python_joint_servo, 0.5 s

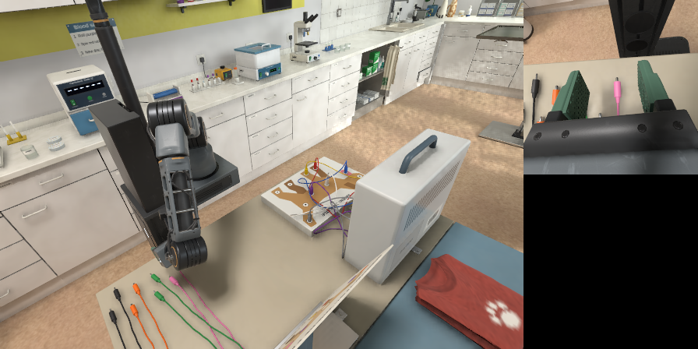R joints 121 51 90 -30 91 -22, -212 -279 92, -8 84 -54, 100 9 0, 60. Torso joints 575. Base. Camera -299 -886 699, 49 65 -58, 75 -65 -8
arm.servo_j([2.104, 0.884, 1.567, -0.516, 1.591, -0.376])
arm.gripper.move(0.060)
torso.move(0.575)
base.move(0.000, 0.000, 0.000)

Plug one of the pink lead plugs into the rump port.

arm.servo_j([2.123, 1.009, 1.493, -0.479, 1.562, -0.327])
arm.gripper.move(0.023)
base.move(0.000, 0.000, -0.001)
